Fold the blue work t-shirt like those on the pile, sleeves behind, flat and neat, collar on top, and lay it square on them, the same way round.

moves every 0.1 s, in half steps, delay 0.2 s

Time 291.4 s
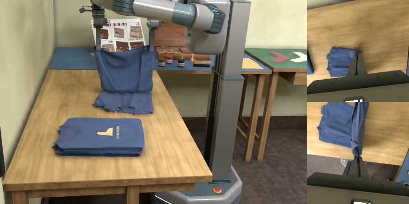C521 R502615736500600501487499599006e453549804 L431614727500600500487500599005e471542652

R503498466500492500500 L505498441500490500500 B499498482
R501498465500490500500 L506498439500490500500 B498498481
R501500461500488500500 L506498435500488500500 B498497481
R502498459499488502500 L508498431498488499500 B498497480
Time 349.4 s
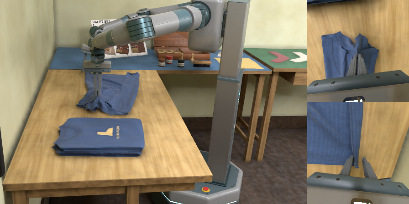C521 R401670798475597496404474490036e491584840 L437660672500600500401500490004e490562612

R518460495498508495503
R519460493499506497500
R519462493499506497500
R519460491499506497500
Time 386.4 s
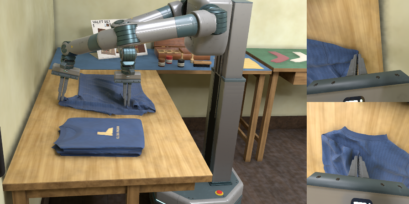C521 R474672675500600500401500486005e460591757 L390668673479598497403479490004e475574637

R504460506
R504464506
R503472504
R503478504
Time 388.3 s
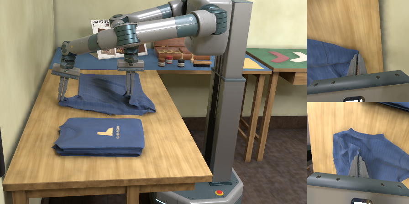C521 R478657678500600500401500487005e457584760 L390668673479598497403479490004e475574637

R526440525
R524440524501504498500
R519440526501506498500
R515438525500508500500
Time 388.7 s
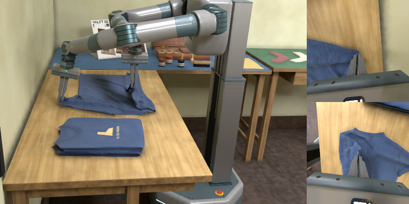C521 R482648681500600500401500489005e456578762 L390668673479598497403479490004e475574637

R514438526500510500500
R512436526502512501500
R508442526501514498500
R502450525502516496500
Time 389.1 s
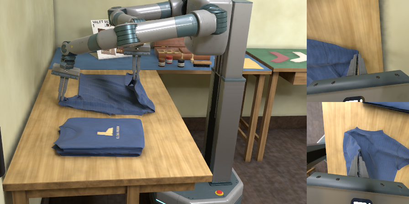C521 R484638685500600500400500493005e454573764 L390668673479598497403479490004e475574637

R485474522502516492500
R468498516503516488500
R456518510504514486500
R449528505503512488500
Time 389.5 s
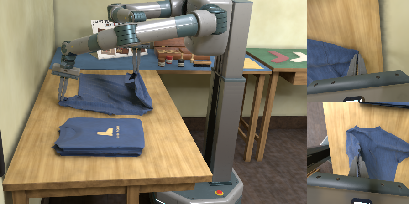C521 R483631689502600500400502502005e453569767 L390668673479598497403479490004e475574637

R446532502502510490500
R449534501501510489500
R452536500501510489500
R453540500502512490500
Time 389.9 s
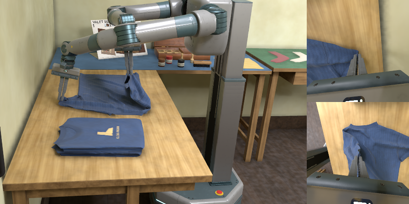C521 R475636689510599502401510508005e453572771 L390668673479598497403479490004e475574637

R455542501502512492500
R460546501503512493500
R462548500503510493500
R465552499503510493500
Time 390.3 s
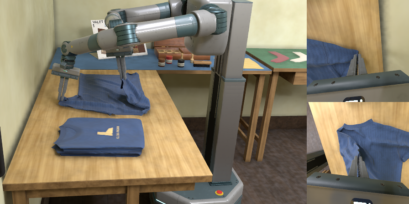C521 R467642689516599503402516515005e453577772 L390668673479598497403479490004e475573637

R467554500502510492500
R470554499502510492500e508528493
R473556501502510492500
R476556500503510493500
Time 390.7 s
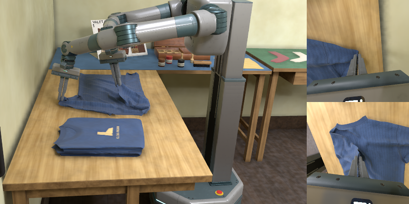C521 R461651689521598503404520521005e454582771 L390668673479598497403479490004e475573637

R478558501503510493500
R480558500503510493500
R484554501503510493500
R487548500503508495500
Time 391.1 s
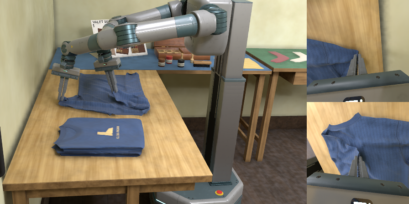C521 R457660688526596504407524526005e456587769 L390668673479598497403479490004e475574637

R491538500503506495500
R496528500502504496500
R499516502
R501508503500502500500
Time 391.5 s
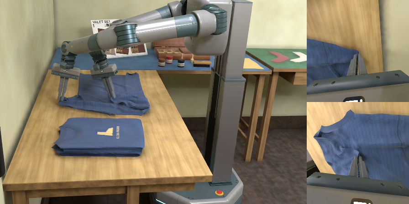C521 R455668688530595504409527531005e458592767 L390668673479598497403479490004e475574637

hold
hold
R501498503
hold
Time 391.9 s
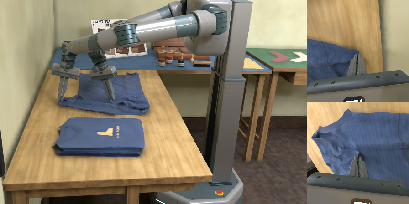C521 R454670688530595504409528531005e458593766 L390668673479598497403479490004e475574637

hold
R503502495497498512500
R505506489496496522500
R505508485494496532500
R506508483494496532500e496488505
R506504487495496524500
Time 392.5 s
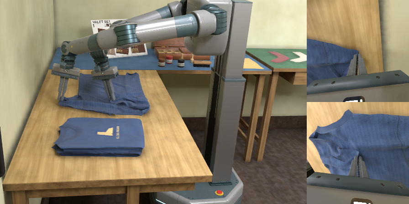C521 R455671687523597504407521530005e458593767 L390668673479598497403479490004e475574637

hold
hold
hold
hold
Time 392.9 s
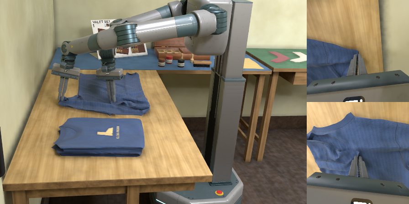C521 R455672685511599502404510528005e457591767 L390668673479598497403479490004e475573637

R502498501
R501498503499500502511
R494500504498500504500
R489500506499500506510
R483500508
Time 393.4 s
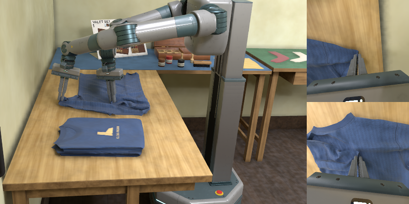C521 R455672685511599502404510528016e457591768 L390668673479598497403479490004e475573637

R482498509500500504504
R481498509
R482496509499500502504
R483494508
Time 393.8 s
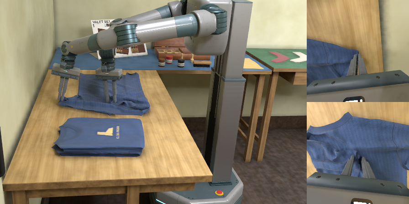C521 R453672686508600501404507528030e457591768 L390668673479598497403479490004e475573637

R483492508
hold
hold
hold
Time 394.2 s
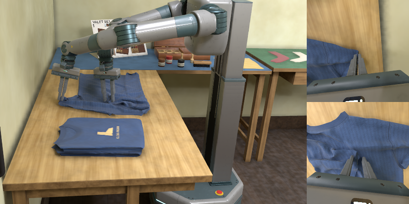C521 R450672687507600501404507527034e457590769 L390668673479598497403479490004e475573637

hold
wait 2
R501486503499500502500
R498472504499498502504
R497452507500496504500
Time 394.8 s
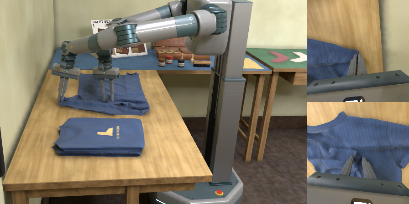C521 R449671687507600501404507528034e457590769 L390668673479598497403479490004e475573637

R496436514500498504500
R496428531499504506503
R495428553499510506500
R497440578500516504500e482466577
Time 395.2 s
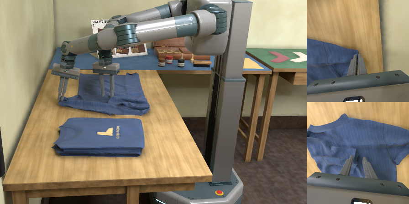C521 R448664688505600501404504527041e455586771 L390668673479598497403479490004e475573637

R500452595501520503500e485470594
R502466605499520502500
R503474607500520500500
R504480610500518500500
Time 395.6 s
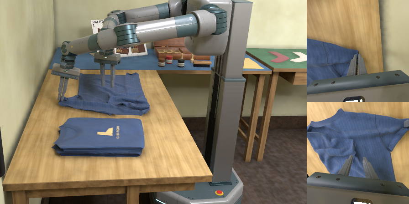C521 R447655700502600500406502535041e452581782 L390668673479598497403479490004e475574637

R506482611502518501500
R508484612502518501500
R508486612502516501503
R508490612500516500500
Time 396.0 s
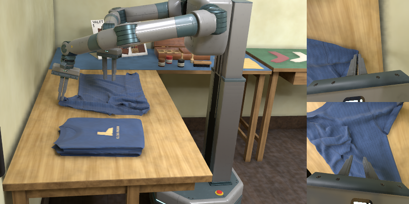C521 R447652718501600500410501544041e452579800 L390668674479598497403479490004e475574637

R508492612500516500500e524488606
R510492611502516501500
R512494612502518501500
R513494610503518499500
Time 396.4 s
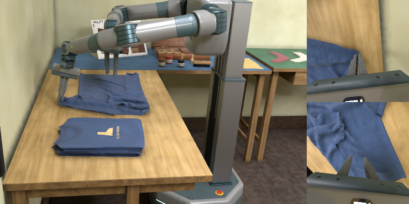C521 R448650736501600499415501552044e455578818 L390668674479598497403479490004e475574637

R515496611501520498500
R517498610503522495500
R519500610503524493500
R522502609504524491500
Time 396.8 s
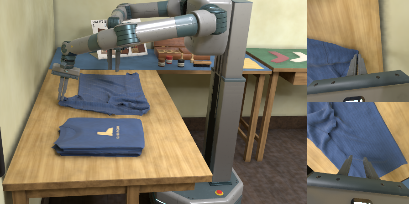C521 R450649753501600500421501561044e460576835 L390668674479598497403479490004e475574637

R525504608504524491500
R529506608504524491500
R532508607504524491500e561492581
R534510606504524491500e563488578
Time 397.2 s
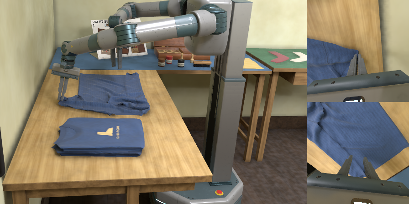C521 R453650771505600501430503571044e469575851 L390668674479598497403479490004e475574637

R535512605504524491500
R538512604505524489500
R539514602504524491500 L503498499
R537514592504520491500
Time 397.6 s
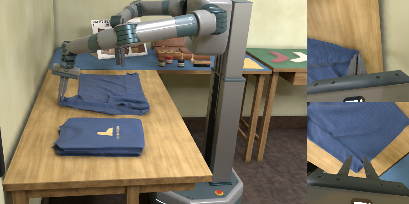C521 R458652789511599502440505580044e480574864 L390668674479598497403479490004e475574637

R533514581503518493500
R526510563503514495500
R522508548503512495500
R513504528
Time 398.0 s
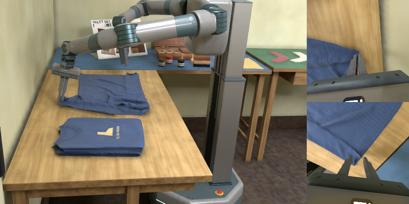C521 R463655804516599502450506586044e491573875 L390668674479598497403479490004e475574637

hold
hold
hold
R503498499
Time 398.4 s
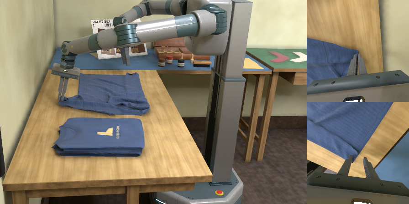C521 R465656808518598502454506588044e496573879 L390668674479598497403479490004e475574637

hold
hold
hold
R503498495
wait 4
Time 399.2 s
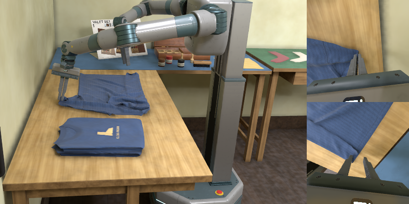C521 R465656808518598502454506588044e496573878 L390668674479598497403479490004e475574637

R493498497499496502500
R480498495499490502500
R461498493498484504500
R447498491496476503500
R431498488496470505500
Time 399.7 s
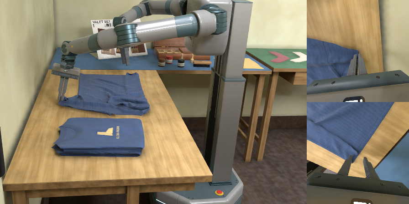C521 R464656808517598502452506588044e495573878 L390668674479598497403479490004e475574637

R420498487496464505500e455500464
R413498484496460505500e451498459
R408500484495458506500
R408500484495456506500
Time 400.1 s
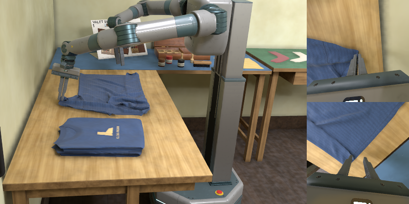C521 R454656806515599503439507579044e490573874 L390668674479598497403479490004e475574637

R410500485495456506500
R412500485495456506500
R413500484495456506500
R415500485495456506500
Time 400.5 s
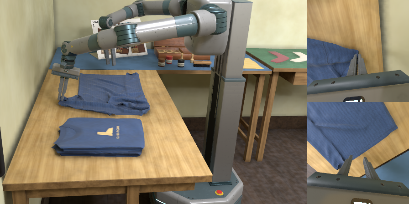C521 R439656804512599503422508562044e483573868 L390668674479598497403479490004e475574637

R415500485495456506500
R416502485495458506500e460502453
R417504484495458506500e456500447
R415510483495456506500
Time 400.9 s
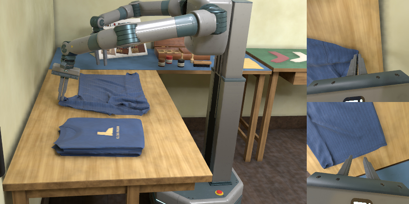C521 R424657802509600502409508541044e477574861 L390668674479598497403479490004e475574637

R414514482497456505500
R415522483497456505500
R420528483497456505500
R433534487497458505500 L503498499501500498500
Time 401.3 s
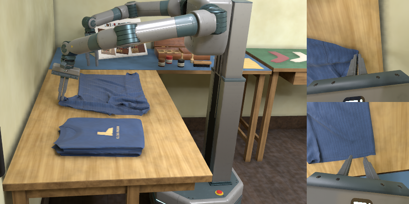C521 R410658799507600501402506517044e470575853 L390668674479598497403479490004e475574637

R448540489497460505500
R466548493498470504500
R482554496
R493550497
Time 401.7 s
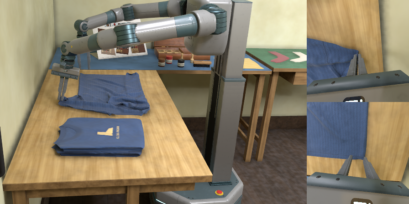C521 R399664797505600500400505494044e465578843 L390668674479598497403479490004e475574637

R498540499
R501526498
hold
hold
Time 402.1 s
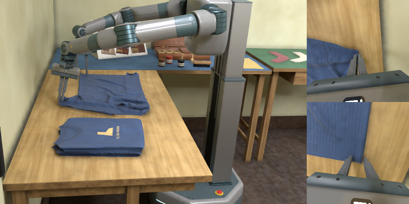C521 R396672796504600500401504486044e464583840 L390668674480598497403480490004e475574637

hold
R509498500500500500495
R513498500
R517498501
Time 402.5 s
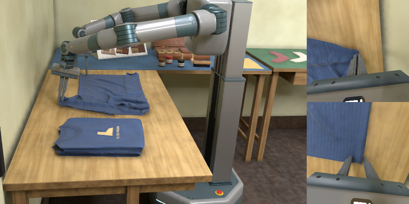C521 R396674796504600500401504486044e464584839 L390668674480598497403480490004e475574637

R519498502500500500495
R522498501
R520500500500500500495
R515498500e501496503
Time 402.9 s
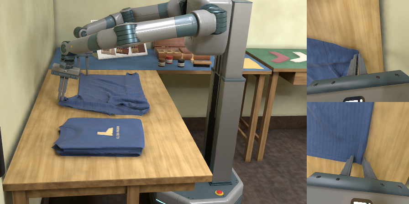C521 R398674797504600500401504486034e465584841 L390668674480598497403480490004e475574637

R509498500500500500495
hold
R503500499500500500495
hold
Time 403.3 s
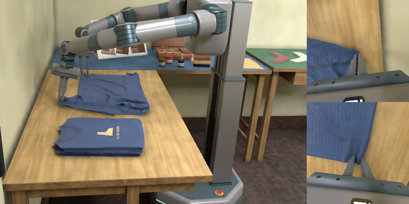C521 R400674797504600500401504486024e466583843 L390668674480598497403480490004e475574637

R503498499499500502495
hold
R503500499502500501497
hold
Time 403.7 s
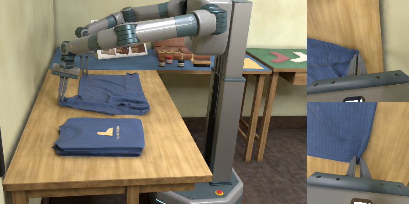C521 R400674797504600500401504486014e466583843 L390668674480598497403480490004e475574637

hold
R501500498500500500500
hold
hold
R504498500499500502497
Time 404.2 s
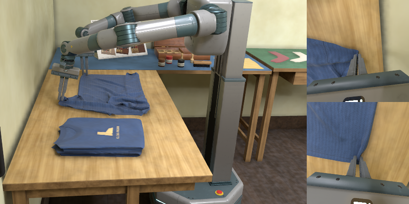C521 R400674797504600501401504486012e466583843 L390668674480598497403480490004e475574637

R507500499499500502497
R506500501500500500497
hold
R504500500500500500497
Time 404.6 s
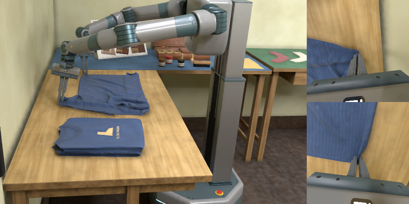C521 R400674797503600500401503486004e466583843 L390668674480598497403480490004e475574637

hold
hold
R504500500500500500505
hold
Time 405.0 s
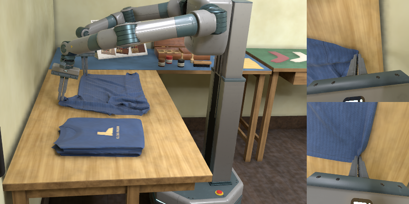C521 R401674797503600500401503486003e466583844 L390668674480598497403480490004e475574637

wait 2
R502496501 L505490498
R502492501 L509482500
R504484502 L513470501501500498500
R504476500 L517458501500500496500
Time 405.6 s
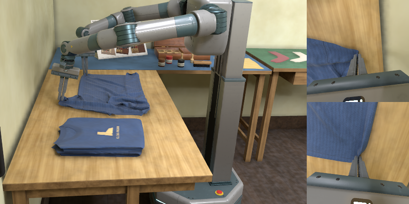C521 R401674797503600500401503486004e466583844 L390667674480598497403480490004e475574637

R506470501 L522448501
R508466502 L528440502501500494500
R511466501 L533438504501500494500
R513466501 L538434504502500492500e502462486
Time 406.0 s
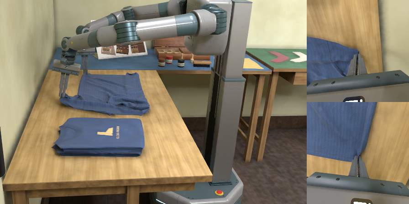C521 R401671797504600500401504486004e467581845 L392662674481598497402481490004e475570635

R513470501 L542438504502500492500e507462481
R514472502501500503500 L544438505e507458479
R516472503500500504500 L546442506501500494500
R519474502499500506500 L548442505
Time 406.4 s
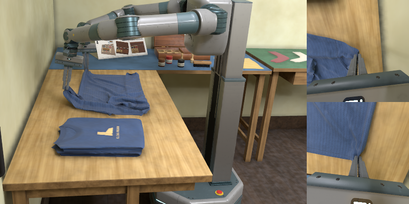C521 R403666798503600500401503486004e467579847 L397652675485599498402484490004e477563631

R521476503498500508500 L552446507
R521478503498500508500 L552448507
R523480502498500508500 L557452506502500496500
R525482503498500508500 L558456507
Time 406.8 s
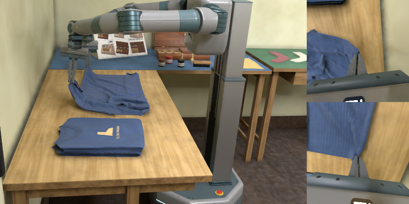C521 R405663798500600500401500486004e470577851 L404643676487599498401487490004e479557626

R527486504498500508500 L563464507
R527488504498500508500 L566472509500500496500e515478478
R527490504498500508500 L569480508501500498500e515480476
R529492505499500511500 L573486510500498500500e515484478
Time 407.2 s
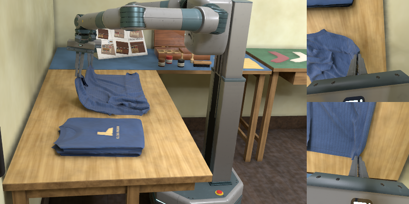C521 R408660799495600499401495486004e473576856 L413636678488599499401488490004e482552621

R529494505499500511500 L573492510e515488476
R529496505499500511500 L573492510e515492478
R527496504498500510500 L571496509501498503500e514494480
R528498502498500510500 L571496509e517492477
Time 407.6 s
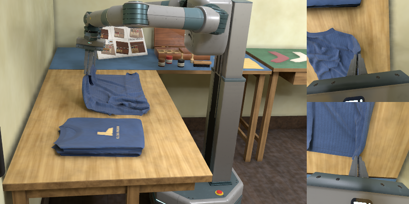C521 R413659800490599499401490486004e477575861 L424634680488599498401488489004e485549616

R527496504499500511500e520494523 L571496509501498503500
R528496502499500513500 L573496510499496502500
R527496504499500513500 L573498510499496502500
R528500502497500512500 L573502510501496503500
